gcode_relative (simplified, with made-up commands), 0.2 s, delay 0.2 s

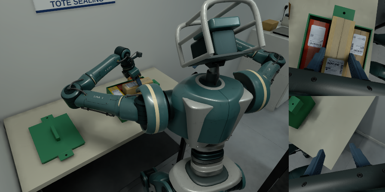R 480 -219 198, 22 45 -86, 89 -46 -1, 60. L 420 159 161, 11 -39 -91, -96 -26 0, 54. Base. Camera -469 404 763, 76 -25 -60, -29 -96 3

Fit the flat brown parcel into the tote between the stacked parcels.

T2 G91 G1 X-0.4 Y-0.4 Z-8.0 A0.2 B0.1 C0.0 S69.0
